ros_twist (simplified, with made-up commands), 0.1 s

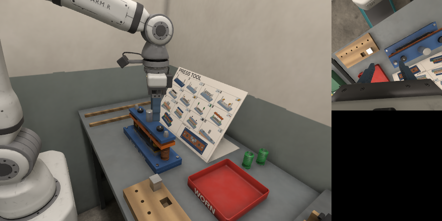R 431 -90 241, 0 -1 -100, 41 91 0, 65. Base. Camera 187 -529 490, 48 76 -44, 85 -52 4

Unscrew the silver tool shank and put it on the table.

twist: {linear: {x: 0.076, y: 0.171, z: 0.007}, angular: {x: 0.02, y: -0.02, z: -0.67}}
gripper: {position: 0.046}
cmd_vel: {linear: {x: 0.000, y: 0.000}, angular: {z: 0.00}}
